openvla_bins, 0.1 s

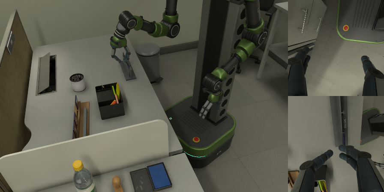R -125 -208 1433, 12 74 66, 96 -26 11, 14, tips 0 -16 145, 12 15 147, -12 15 147. L 389 92 1467, -9 82 57, 79 -28 54, 126, tips 0 75 145, 12 -74 147, -12 -74 147. Base. Camera 1649, -5 -76 -65

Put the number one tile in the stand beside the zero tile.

112 134 122 128 129 129 31 128 128 128 128 128 128 128 128 128 128 128 128 128 128 128 255 128 128 128 128 128 128 128 128 128 128 128 128
